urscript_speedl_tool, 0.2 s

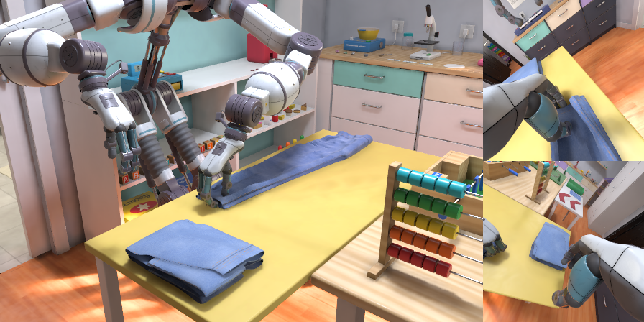R -299 430 1052, -7 100 6, 62 9 -78, 69, tips 21 14 153, 30 102 154, 6 103 155. L -77 613 1210, 7 100 7, 65 -10 75, 37, tips 22 -32 152, 30 -88 154, 6 -90 154. Base. Camera 635, -1 39 92, 100 2 0

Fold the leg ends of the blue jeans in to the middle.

speedl(in_tool([0.000, 0.000, 0.000, 0.00, 0.00, 0.00]), a=5) # right
rq_move(107) # right
set_thumb([0.000, 0.000, 0.000]) # right
set_index([0.000, 0.000, 0.000]) # right
set_middle([0.000, 0.000, 0.000]) # right
speedl(in_tool([0.003, 0.010, 0.000, -0.06, 0.03, 0.00]), a=5) # left
rq_move(250) # left
set_thumb([0.009, -0.073, -0.023]) # left
set_index([0.000, 0.046, -0.015]) # left
set_middle([-0.004, 0.026, -0.005]) # left
set_base([0.000, 0.000, 0.00])
